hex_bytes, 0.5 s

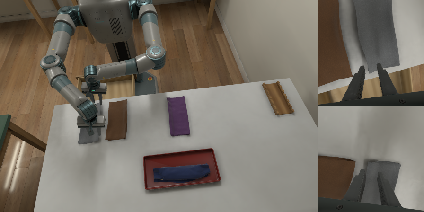R -413 1010 434, -20 98 -2, -98 -20 -9, 35. L -433 1009 638, -21 98 -2, -98 -21 -6, 32. Base. Camera 1934, -5 86 51, 100 6 0

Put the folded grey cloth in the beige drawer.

8097F580D7EF800800B998277FF8078077FC7E9BF7800800800
